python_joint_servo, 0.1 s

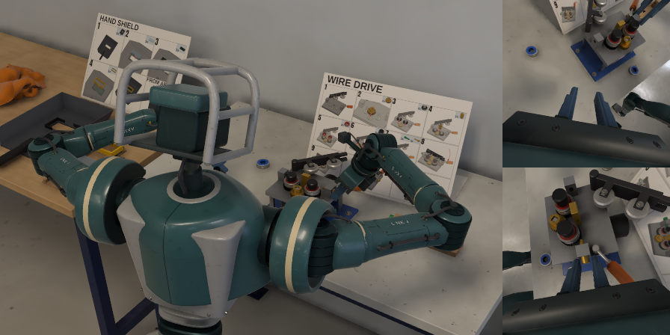R joints 73 44 -75 92 -84 66 -35, 524 -120 110, 12 53 -84, 98 -22 0, 20. L joints 72 63 -70 113 -90 62 -11, 480 185 155, 30 -49 -82, -85 -53 1, 32. Torso joints 380. Base. Camera -995 -629 1268, 74 37 -56, 41 -91 -6
right.servo_j([1.276, 0.774, -1.310, 1.608, -1.458, 1.144, -0.613])
right.gripper.move(0.020)
left.servo_j([1.256, 1.092, -1.218, 1.964, -1.562, 1.088, -0.188])
left.gripper.move(0.032)
torso.move(0.380)
base.move(0.000, 0.000, 0.000)

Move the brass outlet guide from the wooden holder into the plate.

right.servo_j([1.327, 0.778, -1.294, 1.597, -1.433, 1.214, -0.607])
right.gripper.move(0.031)
